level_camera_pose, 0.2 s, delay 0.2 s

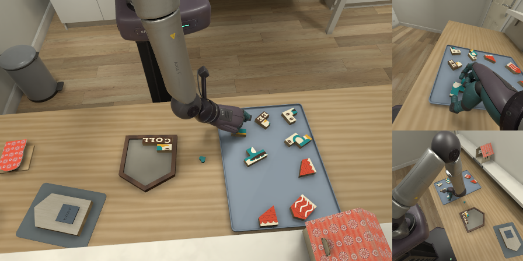R 82 698 507, 7 90 42, 99 0 -16, 29, tips 15 16 110, 16 76 108, 6 44 73, -10 41 65, -21 40 59. Base. Camera 750, -3 83 55, 100 4 0
R520674377507590542599500484029t500500500i500500500m500500500r500500500l500500500 B500500500

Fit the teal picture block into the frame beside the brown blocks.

R522678377505591542599500488031t501499497i500503500m500500501r500500501l500500501
